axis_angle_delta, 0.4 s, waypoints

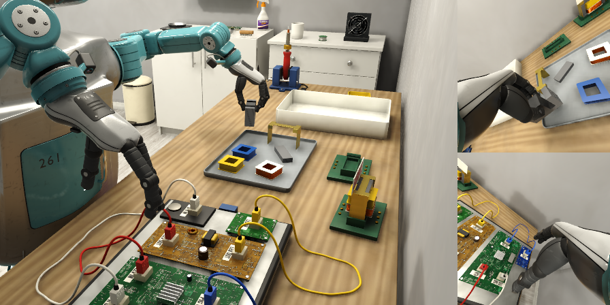R 488 -172 234, 0 0 -100, 100 0 0, 96, tips 15 -12 123, 21 106 124, 4 106 125. L 325 536 111, 0 0 -100, -91 -42 0, 22, tips 14 -28 124, 22 -65 126, 4 -66 125. Base. Camera 848 -512 516, -45 79 -43, 87 49 0

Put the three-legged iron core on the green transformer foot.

right position: 0.0 0.0 0.0
left position: 5.7 -0.8 3.6; rotation: 0.13 -0.03 -0.99 3.4; gripper: 0.7; thumb: 0.3 -2.5 -0.9; index: -0.1 1.8 -0.6; middle: 0.0 0.8 -0.3
base: 0.0 0.0 0.0
